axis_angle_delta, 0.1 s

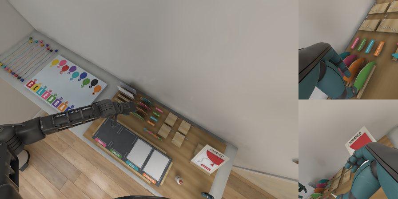R -28 -256 147, 65 75 -13, 76 -66 0, 58, tips 15 10 124, 24 83 126, 6 83 125, -10 40 66. L 410 128 125, 1 7 -100, -48 88 6, 11, tips 15 -28 124, 16 -65 125, 7 -43 74, -10 -40 66. Base. Head 3 69. Camera 216 2 873, 36 2 -93, 4 -100 0

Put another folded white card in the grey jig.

right position: 0.0 0.0 0.0; thumb: 0.0 0.0 0.0; index: 0.0 0.0 0.0; middle: 0.0 0.0 0.0; ring: 0.0 0.0 0.0
left position: 5.5 2.1 1.3; rotation: -0.11 -0.02 0.99 10.6; gripper: 1.2; thumb: 0.0 0.0 0.0; index: 0.0 0.0 0.0; middle: 0.0 0.0 0.0; ring: 0.0 0.0 0.0
base: 0.0 0.0 0.0
head: -0.1 0.0
